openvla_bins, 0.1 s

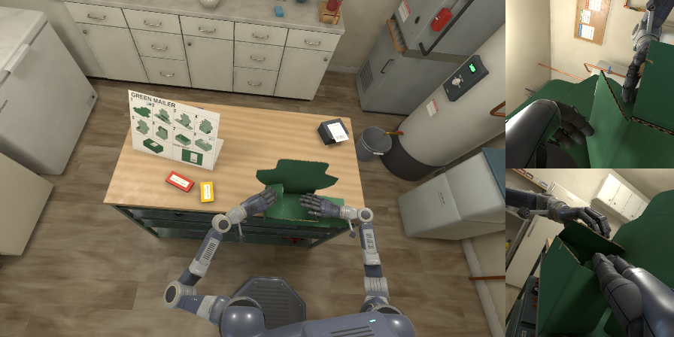R 268 215 1133, -71 29 64, -67 -58 -47, 28, tips 50 105 75, 27 143 97, 4 154 102, -17 145 97, -40 123 85. L 64 128 1058, 43 -36 83, -82 24 53, 59, tips 15 -10 125, 20 -85 125, 4 -83 125, -13 -84 122, -28 -86 109. Base. Camera 1972, 9 -45 -89

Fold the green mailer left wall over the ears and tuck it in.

128 128 128 128 128 128 77 128 128 128 128 128 128 128 128 128 128 128 128 128 128 128 132 130 131 129 121 131 158 128 128 128 128 128 128 128 128 128 128 128 128 128 128 128 128 128 128
